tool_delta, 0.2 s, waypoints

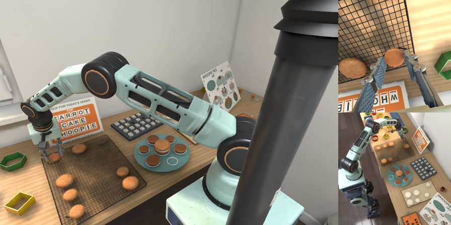R -479 598 645, -16 96 21, -81 -1 -59, 42. Base. Camera 647, 2 50 86, 100 -3 0

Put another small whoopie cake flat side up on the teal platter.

R499500497500500500497 B500500500
